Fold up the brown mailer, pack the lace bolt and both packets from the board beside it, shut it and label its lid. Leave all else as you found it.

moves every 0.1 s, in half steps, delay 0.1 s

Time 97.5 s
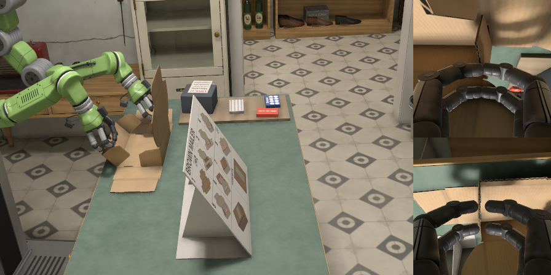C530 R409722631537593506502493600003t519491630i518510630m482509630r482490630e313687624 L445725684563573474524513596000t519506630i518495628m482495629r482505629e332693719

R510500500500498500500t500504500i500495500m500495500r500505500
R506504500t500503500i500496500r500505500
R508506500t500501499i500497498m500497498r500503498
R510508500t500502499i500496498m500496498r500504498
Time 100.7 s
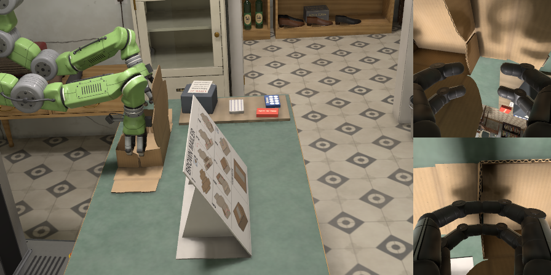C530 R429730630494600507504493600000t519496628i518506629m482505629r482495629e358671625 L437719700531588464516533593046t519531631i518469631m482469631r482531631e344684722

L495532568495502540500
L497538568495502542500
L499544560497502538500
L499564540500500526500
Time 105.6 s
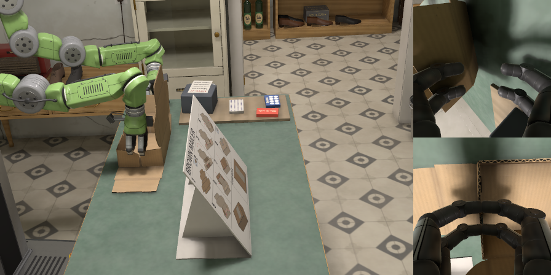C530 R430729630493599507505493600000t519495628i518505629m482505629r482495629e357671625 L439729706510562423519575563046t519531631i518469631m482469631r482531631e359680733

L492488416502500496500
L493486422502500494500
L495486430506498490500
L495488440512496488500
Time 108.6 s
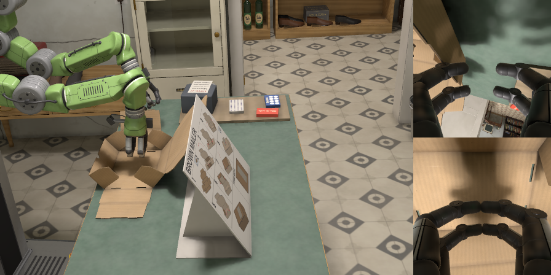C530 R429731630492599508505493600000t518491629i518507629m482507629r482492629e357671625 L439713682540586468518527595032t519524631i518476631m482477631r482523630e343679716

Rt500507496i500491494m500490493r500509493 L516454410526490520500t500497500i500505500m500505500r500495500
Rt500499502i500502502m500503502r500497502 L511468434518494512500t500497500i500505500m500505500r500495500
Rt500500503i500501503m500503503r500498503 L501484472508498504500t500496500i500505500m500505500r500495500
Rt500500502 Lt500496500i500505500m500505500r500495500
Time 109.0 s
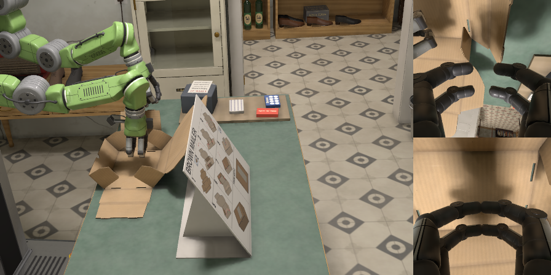C530 R430731630492599508505493600000t518492630i518506629m482507629r482492629e357671625 L442705666531594485510513599022t519521631i518482631m482483631r482517630e354670706

Rt500502500m500500501r500500501 L496498504498500500500t500496500i500505500m500505500r500495500
Rt500500499i500500499m500500499 L498498504t500496500i500505500m500505500r500495500
Rt500505496i500492494m500492494r500508494 Lt500496500i500505500m500505500r500495500
Rt500510492i500484488m500484488r500516488 Lt500496500i500505500m500505500r500495500
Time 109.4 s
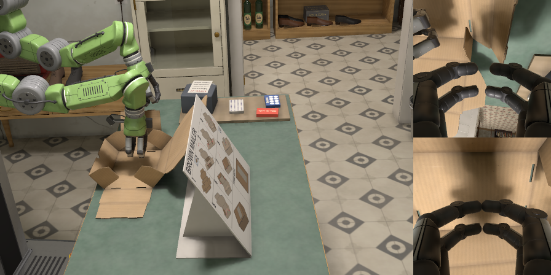C530 R429731630492599508505493600000t518492630i518507630m482508630r482492631e357671625 L441704667531594484510513599011t519516631i518488631m482489631r482511631e355670706

Rt500512491i500481486m500482486r500518486 Lt500495500i500505500m500505500r500495500
Rt500507495i500488492m500489493r500511493 Lt500495500i500505500m500505500r500495500
Rt501503498i500494496m500495497r500505497 Lt500495500i500504500m500503500
R498498502t501498501i500501500m500502501r500498501 L496498502t500495499
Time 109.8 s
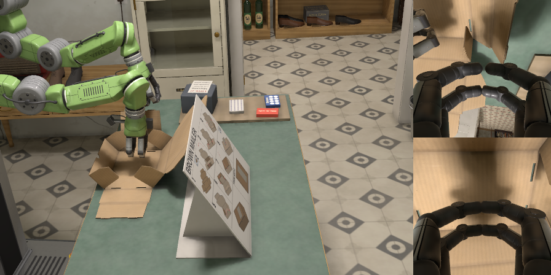C530 R430731630492599508505493600000t518494628i518505628m482505628r482494628e357671625 L442705667531594484510513599000t519510631i518494631m482494632r482507631e355670706

R498498504t500497501i500502501m500503502r500497501 L498500504t500495500 B500498501
R498500506500502500500m500502501 L498500506t500498498i500505497m500506497r500495497 B500497501
R498500506t500500499i500500499r500500499 L498498506r500494497 B500496501
R498498508t500507496i500491494m500491494r500510494 L498498506t500499498 B500494501
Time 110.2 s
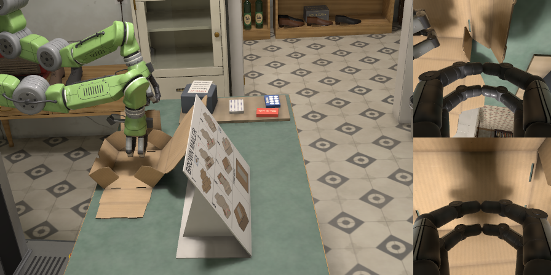C530 R430731630492599508505493600000t518491630i518507629m482507629r482491629e357671624 L441705667531594484510513599000t519507631i518495631m482494632r482506632e354670706

R498498510t500513492i500483488m500483488r500517489 L498498510 B501492502
R496498512t500512492i500483488m500483488r500517489 L498498512 B501491502
R496498514t500498502i500502503m500502503r500497503 L500498514500502500500m500505497r500495497 B500491502
R498498516500502500500t500499503r500499504 L500498516 B500490503
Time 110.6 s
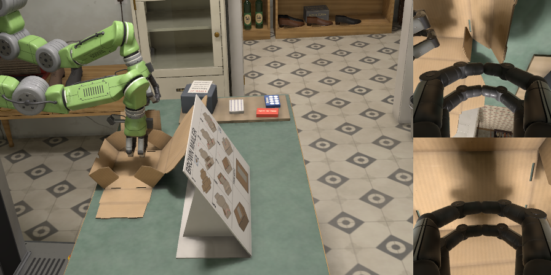C530 R430731630492599508505493600000t518494628i518505628m482505628r482494627e357671622 L442705667531594484510513599000t519508630i518495631m482494632r482506631e353670703

R498498518t500496502i500505502m500504502r500496503 L498498518m500504497r500496497 B501488503
R498498520t500499499i500500499m500500499r500500499 L498498518500502500500 B501487504
R498500520t500506494i500490492m500490492r500510492 L500500518i500503498 B500486504
R498500520502502500500t500512491i500481487m500482487r500518487 L500500520 B500485504
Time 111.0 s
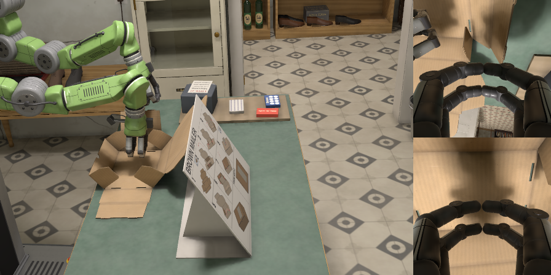C530 R430731631492599507505493600000t518491630i518507629m482507629r482492629e358671619 L442704667531594484510514599000t519508630i518495631m482494631r482506631e352671700

R496498522t500512492i500482487m500482487r500517487 L500498522m500503498r500497498 B501485503
R496498522500502500500t500507496i500489493m500488492r500512492 L500498522500502500500t500499499 B501485504
R498498524t500502499i500495497m500493497r500506497 L500500526 B501484504
R498498526500502500500t500498501i500501501m500499500r500500501 L500500526500502500500 B501483504
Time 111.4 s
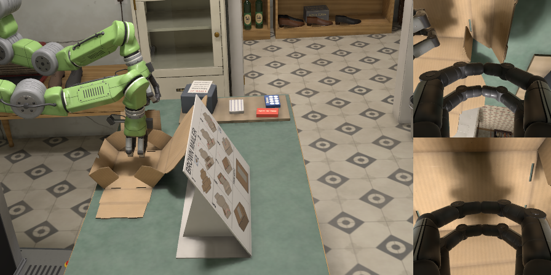C530 R430731630492599508505493600000t518494628i518504628m482506628r482494628e358670615 L442705667531594484510514599000t519508630i518495631m482494631r482506631e351671696

R498498524t500497502i500503502m500501501r500498501 L500498524 B501483504
R496500524t500498501i500503501 L498498522502502500500 B500483505
R496498524500502498500i500501500m500499500r500500499 L498498522m500503498r500497498 B500483505
R496498524t500506496i500491494m500491494r500510494 L500498524500502498500 B501484504
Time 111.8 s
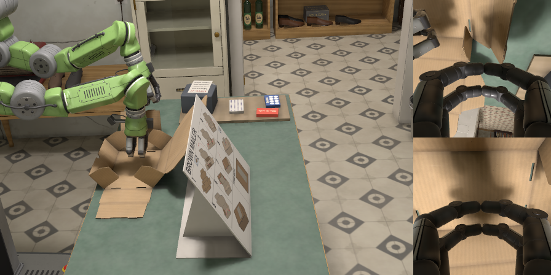C530 R430731630492599508504493600000t518491629i518507629m482507629r482492629e358670611 L441705667531594485510513599000t519508630i518495630m482494631r482506631e350671691

R498498524500502500500t500512492i500483488m500483488r500517488 L500498524 B501484504
R500500524t500512492i500483488m500483487r500517488 L500500524500502500500m500502498 B501484504
R498500522500502500500t500507496i500489493m500489493r500511493 L500498522i500502498r500498498 B501485504
R496498520t500502499i500495497m500495497r500505497 L500498520 B500486503
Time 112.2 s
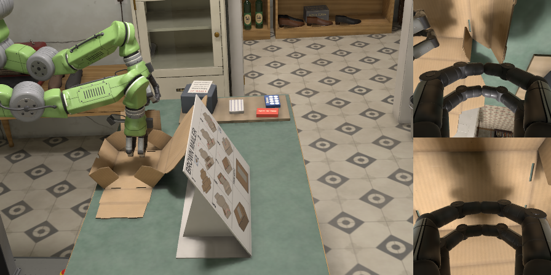C530 R430731630492599507505493600000t518494627i518505627m482505628r482494627e359669607 L442705667531594484510513599000t519508630i518495630m482493630r482506630e349671687

R498496520t500498502i500501501m500502501r500498501 L500498520500502500500 B500486503
R496496520502502500500t500497501i500503501m500503501r500497501 L498498518 B501487503
R498498518i500503501m500503501r500497501 L498498516 B501489503
R498500516i500501500m500501500r500499500 L500500516 B500490503
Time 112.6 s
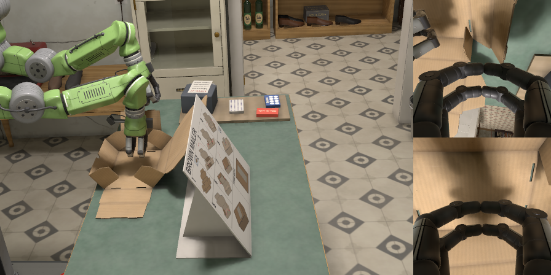C530 R430731630492599508505492600000t518491629i518507628m482507629r482492628e360668604 L441705667531594484510513599000t519508630i518495630m482494630r482506630e349671683

R498500514t500506496i500491494m500491494r500509494 L500500514 B500490503
R496498512t500512492i500483488m500482487r500518488 L498498512500502500500 B500491502
R496498508500502500500t500512492i500483488m500483487r500517488 L498496510 B500493502
R498498506t500506497i500489494m500489494r500511494 L498498508 B501495502
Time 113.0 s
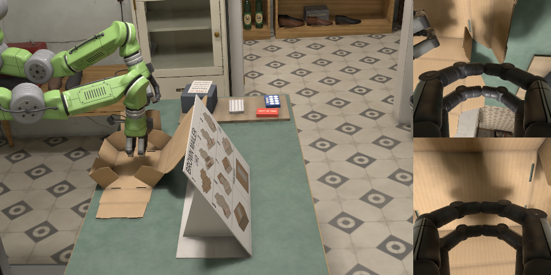C530 R429731630492599508505492600000t518494627i518505627m482505627r482494626e361668602 L442705667531594484510513599000t519508630i518495630m482494630r482506630e349671681

R498498506t500502500i500495498m500495498r500505499 L498498506 B501496501
R498498506t500498501i500501501m500501501r500498501 B500497500
Rt500497502i500503502m500503502r500497502 L498500502
R498498500500500498500 L496498500
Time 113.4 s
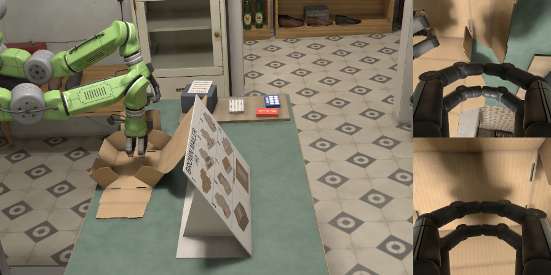C530 R430731630492599508505492600000t518492629i518505628m482506628r482493628e361668601 L442705667531594484510513599000t519508630i518495630m482494630r482506630e349671680

Rt500502499i500497498m500497498r500503498
Rt500509494i500488491m500488491r500512492
Rt500513491i500481486m500481486r500519487
Rt500509494i500486491m500486491r500514491
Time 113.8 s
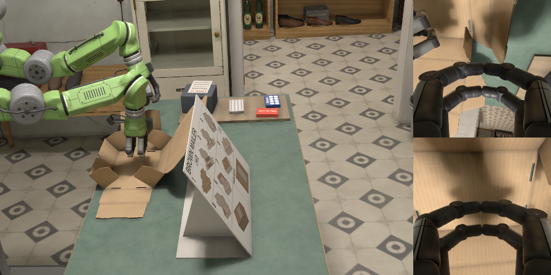C530 R430731630492599508505492600000t518493628i518505627m482505627r482494627e361668601 L441705667531594484510513599000t519508630i518495630m482494630r482506630e349671680

Rt500504498i500492495m500491495r500508496
Rt501500500i500498499m500497499r500502499
Rt500496502i500503502m500503502r500497502
Rr500497502
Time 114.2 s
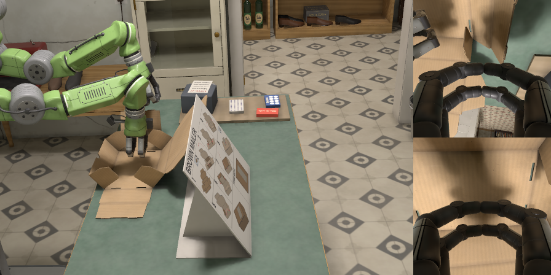C530 R430731630492599508505492600000t519492629i518505628m482506628r482493628e361668601 L442705667531594484510513599000t519508630i518495630m482494630r482506630e349671680

hold
R494508486498492496500t500506497i500492495m500492495r500508495 L510506480506498498500r500498499
R489522466496478492500t500512492i500484488m500483488r500516488 L525518450514494496500
R487532452494470490500t500513491i500482486m500482486r500518487 L537532437518492496500
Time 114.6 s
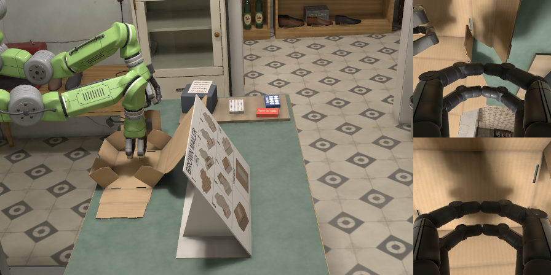C530 R429733627495600506497494600000t518493628i518504627m482505627r482494627e358671600 L444707662532594489508509599000t519508630i518495630m482494630r482506630e351671677

R487534446494468490500t500507495i500489492m500489492r500511493 L545544441518492496500m500502499
R489534460494476492500t500502499i500495497m500495497r500505498 L547554459512496494500
R494534484t500498501i500501501m500501501r500499501 L546564479504498494500
R496534498t500497502i500504502m500503502r500497502 L528556495
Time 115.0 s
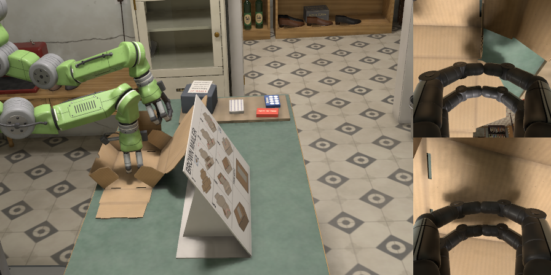C530 R427741619499600502480498598000t518492628i518505628m482506628r482494627e353677597 L455718653535594499505500600000t519508630i518495630m482494630r482506630e358672671

R496532502 L500536502500500494500t500499499
R496522502500500498500t500502499i500498498m500497498r500503498 L478520502500500490500
Rt500508496i500488493m500488493r500512493 L468512501498500490500
Rt500513492i500482487m500482487r500518487 L462508501500500484500
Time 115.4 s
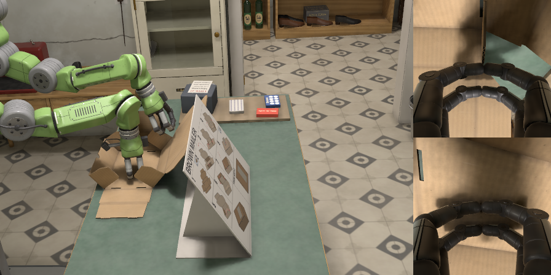C530 R427745619501600502480498598000t518493627i518505627m482506627r482493627e353678597 L452724654540592498504500600000t519508630i518496629m482494630r482506630e353677672

R496512498500500502500t500511494i500483489m500482488r500518489 L452512501500500476500
R496510500t500511494 L450516503499500472500
R496510500i500483489 L458518505499500472500t500493496i500510495m500511493r500489493
Rt500511494i500482489 L470518503500500474500t500487492i500517489m500519486r500481486
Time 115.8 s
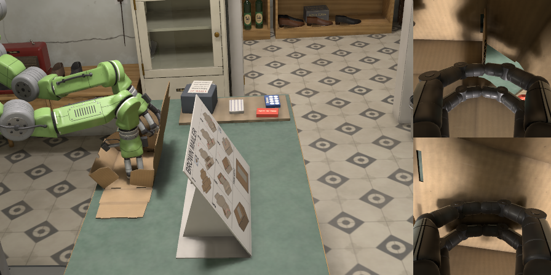C530 R427745619500600502480498598000t518494627i518505627m482505627r482494627e354678597 L443724654557582498504500600000t519508630i518496628m482494630r482506630e335686676

Rt500512494m500482488r500518489 L480518500500500476500t500485490i500520486m500522484r500478484
L488516500500500482500i500520486
Li500521486
Rt500512493i500481487m500481487r500518488 Lm500523484r500477484
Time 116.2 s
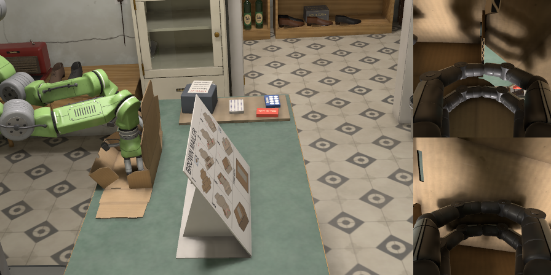C530 R427744619500600502480498598000t518494628i518505628m482505628r482495628e354678597 L441725654567574497505500600000t519507629i518496628m482494630r482506630e326689678

L500514502m500523483r500477483
hold
R496496500
R496470500500504502500 Lt499485490m500524482r500476482
R496442500502512496500i500481487
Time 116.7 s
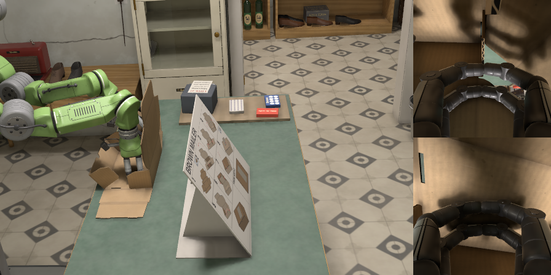C530 R427742619500600502481498598000t518494628i518505628m482505628r482494628e353677597 L441725654567574497505500600000t519507629i518497629m482494631r482506631e326689678

R490430496504522492500t500513492
R482428494504528490500r500519487 Lt500486491
R482432490504528488500
R474438478506522486500i500480485m500480486
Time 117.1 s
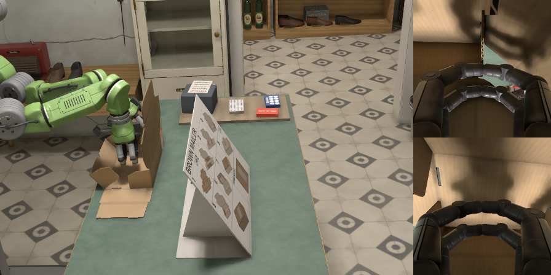C530 R424727618509600504499496600000t519495629i518505629m482505628r482495628e346676594 L441725654567574497505500600000t518507629i518496629m482494631r482505631e326689678

R461444461504514482500r500519487
R449452445502506478500t500510493i500483488m500483489r500516489
R443462437502502476500t500506496i500489493m500489493r500511494
R441490439500500480500t500502498i500495497m500495497r500505497
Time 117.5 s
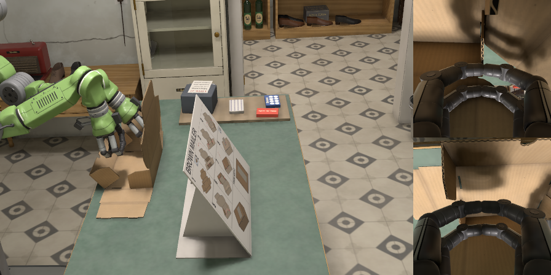C530 R415716607525597506504493600000t519495629i518505629m482505629r482494629e327680588 L441725654567574497505500600000t518507629i518496629m482494631r482505631e326689678

R443526451500500484500t500498500i500501500m500501500r500499500e410538476 Le498500500
R463540467t500498500 Li500521485
R496532484498500500500
R522520496498500508500
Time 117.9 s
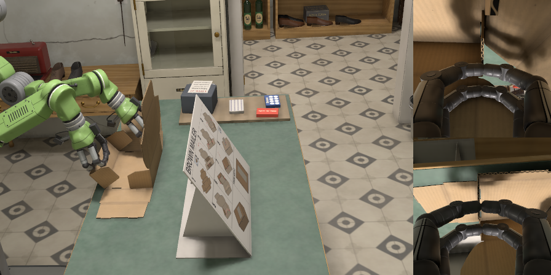C530 R408722600532595505504493600000t519492630i518506629m482507630r482493629e315685585 L441725654567574497505500600000t518507629i518497629m482494631r482506631e326689678

R532514499500500514500t500506496i500491494m500491494r500509494
R536510499500500518500t500512492i500483488m500483488r500517488
R536510497500500522500i500484488m500484488
R534512497502500524500t500506496i500490493m500490493r500509494
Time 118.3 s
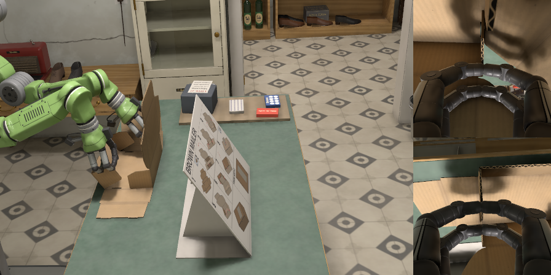C530 R415725599519598506505493600000t519494628i518505628m482505628r482494628e329682586 L441725654567574497505500600000t518507629i518497629m482494631r482506631e326689678

R534516499502500522500t500511493i500483488m500483487r500517488
R530518499500500520500i500482487m500482486r500518487
R526520498500500520500t500512493
R520520498500500518500m500481487
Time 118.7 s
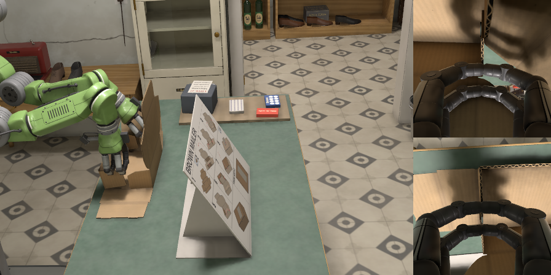C530 R421728599502600507506493600000t519494628i518505628m482505628r482494628e344676587 L441725654567574497504500600000t518507629i518497629m482494631r482506631e326689678

R516520500500500518500r500519488
R510516500500500514500t500512493i500481488
Ri500481487r500519487
Rt500513493i500480488m500480486r500519487
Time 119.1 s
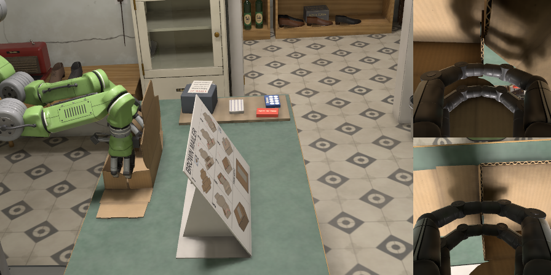C530 R423730599492599507506493600000t519495628i518505628m482505629r482495628e352673587 L441725654567574497505500600000t518507629i518497629m482494631r482506631e326689678

hold
Ri500480487
R500512500r500520486 L496512500t500490493i500516488m500519485r500481485
R500514500 L494508500t500504499i500498498m500501495r500499495
R500516500 L494494502t500518502i500479501m500481499r500519499
L494470502t500522502i500476502m500476500r500521500
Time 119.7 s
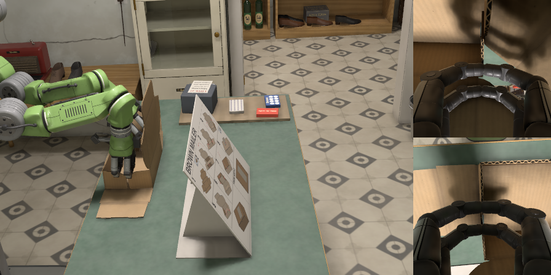C530 R423730599492599507506493600000t519495628i518505628m482505629r482494629e352673587 L440725654567574497505500600000t518510629i518496628m482494629r482506629e326689678

L492452502496502508500t500518502i500477503m500478502r500522502
L482450506494504522500
L478452514493506532500
L478456520491508536500
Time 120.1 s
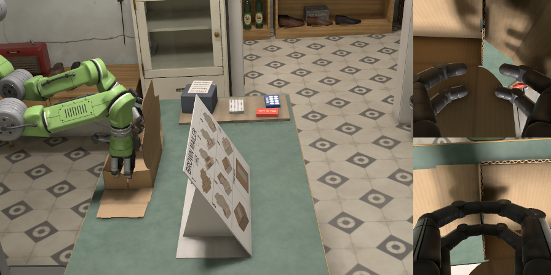C530 R424730599493599507506493600000t519495628i518505628m482505629r482494629e352673587 L437715655559580494506503600044t518531631i518471631m482470630r482529630e329684678

L482466526485510532500
L491476530478512526500
L495484534474512524500
L497490538472510523500
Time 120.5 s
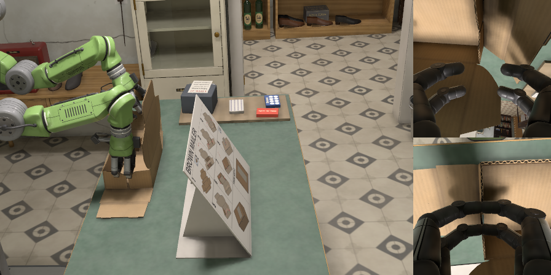C530 R424730599493599507506493600000t519495628i518505628m482505629r482494629e352673587 L433709661540589479512518598045t518531631i518469631m482469630r482531630e336677681

L499492540472510523500
L501496540472512523500
L503500542472510519500
L503506544472510517500
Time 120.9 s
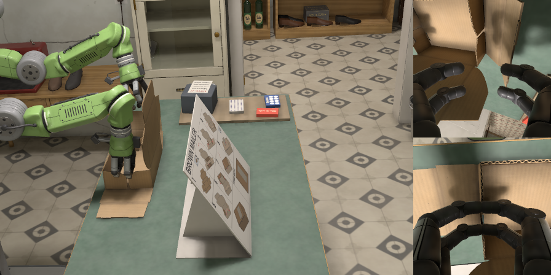C530 R424730599493599507506493600000t519495628i518505628m482505629r482494629e352673587 L432707669523587457515540590045t518531631i518469631m482469630r482531630e345671687

L505520550470510513500
L511536554466508507500
L513548554466508503500
L513554548466508503500
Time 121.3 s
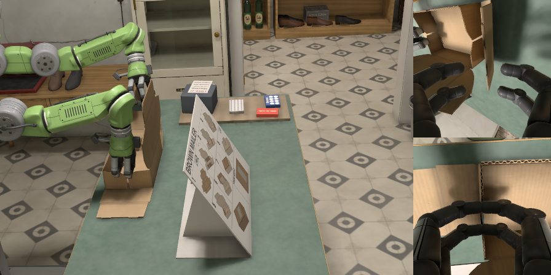C530 R424730599493599507506493600000t519495628i518505628m482505629r482494629e352673587 L433713679513576436517562577045t518531631i518469631m482469630r482531630e354669697

L509566528472504501500
R498516500 L504584502484502500500
L500572490492500500500
L500534492
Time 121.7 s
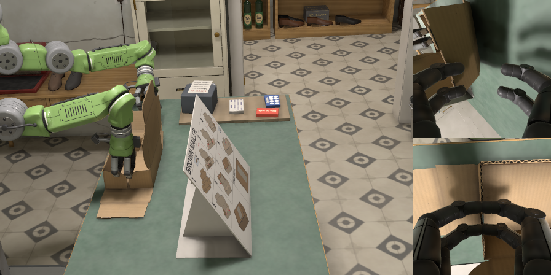C530 R424730599493599507506493600000t519495628i518505628m482505629r482494629e352673587 L434728684508563422519575563045t518531631i518469631m482469630r482531630e360673702

hold
hold
hold
hold
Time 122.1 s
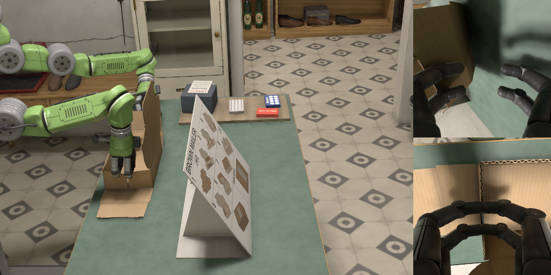C530 R424730599493599507506493600000t519495628i518505628m482505629r482494629e352673587 L434730683510562423519575563045t518531631i518469631m482469630r482531630e360674702

L502500498
L504502496
L504502496
hold
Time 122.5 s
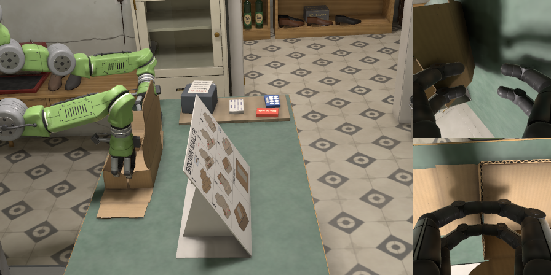C530 R424730599493599507506493600000t519495628i518505628m482505629r482494629e352673587 L435730683510563423519575563045t518531631i518469631m482469630r482531630e360674702

hold
L498500474
L495498452502500500500
L495498442
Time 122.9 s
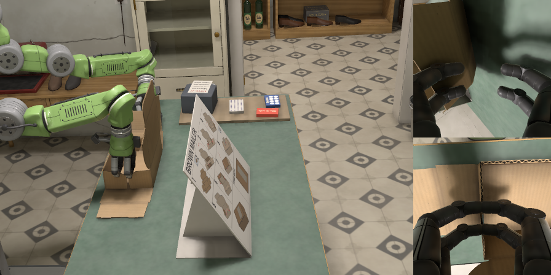C530 R424730599493599507506493600000t519495628i518505628m482505629r482494629e352673587 L434730678509563423519575564045t518531631i518469631m482469630r482531630e358675699

L497496442
L497494442500500498500
L497492440500500496500
L497488438500500494500
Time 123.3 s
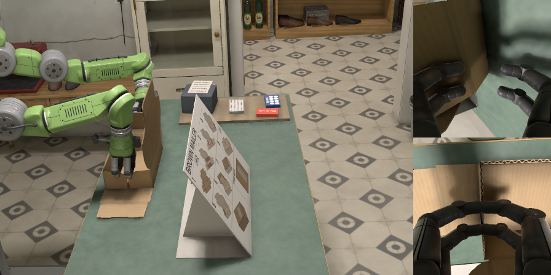C530 R424730599493599507506493600000t519495628i518505628m482505629r482494629e352673587 L434728665511564424520574564045t518531631i518469631m482469630r482531630e354677693

L495486440504500492500
L495488444510498488500i500499500
L495490450518494486500
L495498460524492484500i500494503
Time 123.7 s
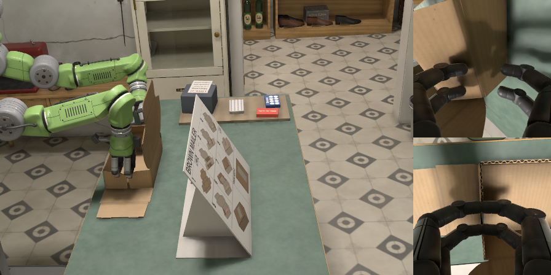C530 R424730599493599507506493600000t519495628i518505628m482505629r482494629e352673587 L433725654517568429525567570040t518531631i518475627m482469630r482531630e346680687

L495508472528490481500i500492504
L498510482530488479500i500493504
L498512488530486479500
L500512492528484479500i500497503
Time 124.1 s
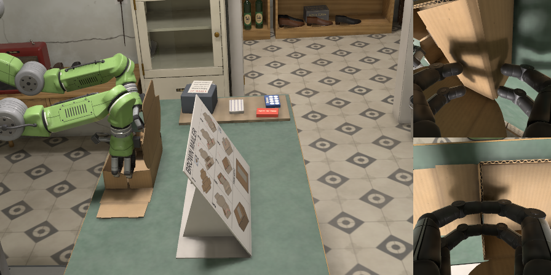C530 R424730599493599507506493600000t519495628i518505628m482505629r482494629e352673587 L433726651533577446527547584048t518531631i518467631m482469630r482531630e335683682

L500512494526486482500
L500508496518490488500i500500501
Li500502500
Li500503500
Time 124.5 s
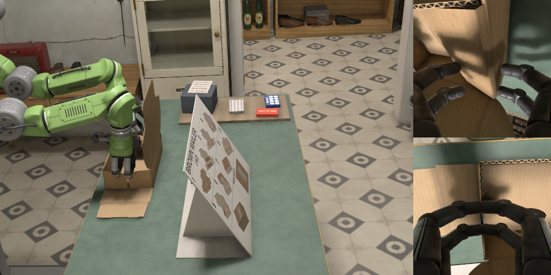C530 R424730599493599507506493600000t519495628i518505628m482505629r482495629e352673587 L433728650544580459524534591050t518531631i518465632m482469630r482531630e329685681

hold
Li500504499
Li500505499
L502502500502500498500t500499499i500503500m500503500r500497500
